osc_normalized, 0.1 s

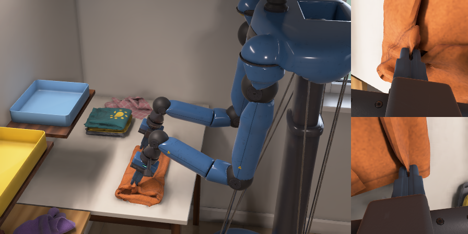R 509 -166 26, 37 -2 -93, 93 -7 37, 3. L 506 90 36, 43 -3 -90, -90 6 -43, 4. Base. Camera 228 1590 1232, 7 -86 -51, -100 -8 0

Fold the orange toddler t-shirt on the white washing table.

[0.000, 0.000, 0.000, 0.000, 0.000, 0.000, 0.99, -0.003, -0.001, 0.000, 0.000, 0.000, 0.000, 0.98, 0.000, 0.000, 0.000]
